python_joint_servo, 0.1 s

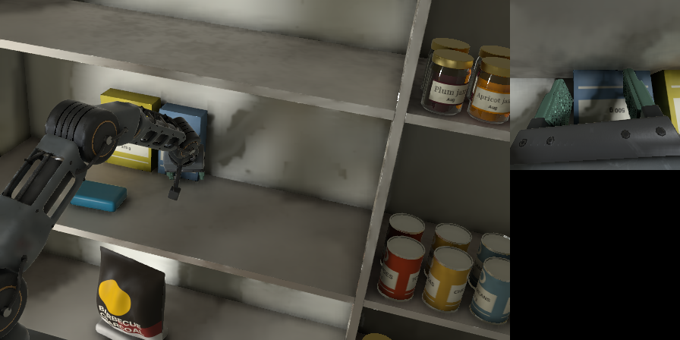R joints 11 47 71 30 29 -52, 734 -88 33, 61 12 -78, -29 95 -8, 66. Torso joints 464. Camera -536 -550 760, 86 19 -46, 26 -96 9
arm.servo_j([0.197, 0.828, 1.236, 0.527, 0.499, -0.910])
arm.gripper.move(0.066)
torso.move(0.464)

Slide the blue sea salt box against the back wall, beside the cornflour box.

arm.servo_j([0.216, 0.730, 1.380, 0.648, 0.522, -1.117])
arm.gripper.move(0.094)
